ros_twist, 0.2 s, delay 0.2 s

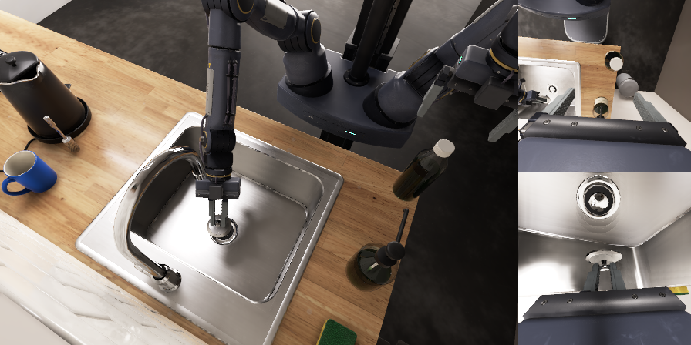R 643 -152 884, 65 30 -70, -42 91 -1, 19. L 381 231 1235, 0 0 -100, 0 100 0, 110. Camera 844 84 1635, -44 -24 -86, -47 88 0

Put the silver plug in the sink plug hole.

right_twist: {linear: {x: -0.019, y: -0.011, z: -0.129}, angular: {x: 0.00, y: 0.01, z: 0.04}}
right_gripper: {position: 0.000}
left_twist: {linear: {x: 0.000, y: 0.000, z: 0.000}, angular: {x: 0.00, y: 0.00, z: 0.00}}
left_gripper: {position: 0.110}
